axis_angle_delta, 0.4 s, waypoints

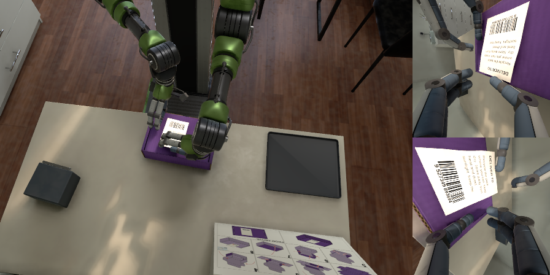R 458 -5 109, 76 -14 -64, 62 -12 77, 23, tips 0 -22 146, 12 18 146, -12 18 147. L 539 54 131, -18 -76 -63, 13 61 -78, 30, tips 0 24 146, 12 -23 147, -12 -23 146. Base. Camera 879 194 1034, -39 -3 -92, -12 99 2

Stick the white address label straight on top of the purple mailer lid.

right position: -0.3 0.6 2.6; rotation: 0.11 0.75 0.65 7.0; gripper: 4.5; thumb: 0.0 -2.1 0.3; index: 0.0 0.0 0.0; middle: 0.0 0.0 0.0
left position: -0.1 0.5 -1.3; rotation: 0.98 -0.19 0.00 2.8; gripper: 2.9; thumb: 0.0 0.0 0.0; index: 0.0 0.1 0.0; middle: 0.0 0.1 0.0
